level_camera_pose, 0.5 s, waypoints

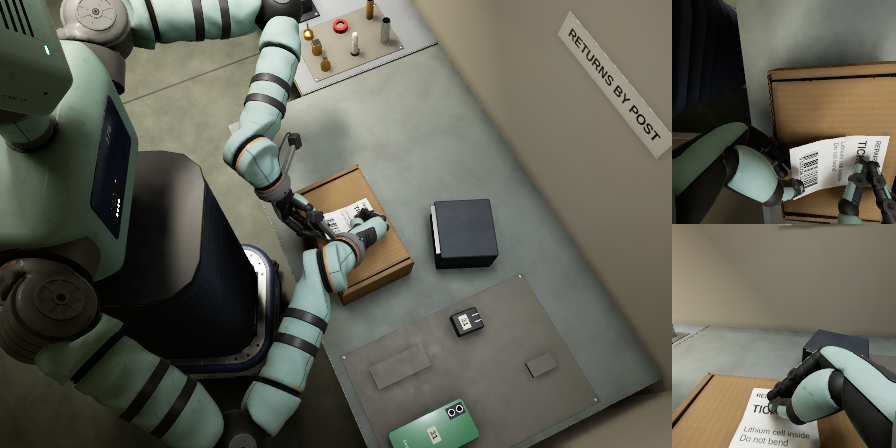R 25 926 402, -14 72 68, 98 0 21, 0, tips 11 33 104, 18 40 105, 3 39 103. L -57 910 371, 83 38 -40, 45 -89 8, 12, tips 13 -27 105, 17 -52 106, 3 -51 105. Base. Camera 1019, -3 92 38, 100 3 0
R506732350486572568598500521000t500500500i500500500m500500500 L486728343583538460545411508012t500500500i500500500m500500500 B500500500

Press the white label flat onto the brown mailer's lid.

Rt501504499i500502500m500501502 L481727340
